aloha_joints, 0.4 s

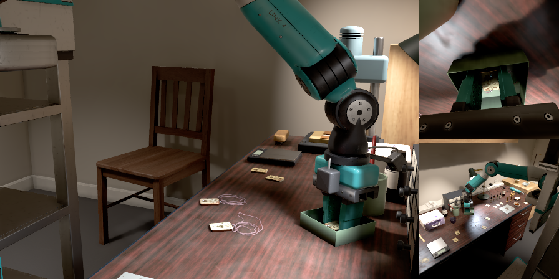R joints -25 81 62 0 37 -26, 742 135 18, 0 -1 -100, 77 -64 0, 25. Torso joints 768. Camera 792 -556 309, -38 90 -23, 92 39 0
[-0.432, 1.421, 1.085, 0.007, 0.642, -0.451, 0.27, 0.768]

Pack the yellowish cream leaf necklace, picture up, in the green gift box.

[-0.433, 1.429, 1.078, 0.007, 0.639, -0.451, 0.16, 0.768]
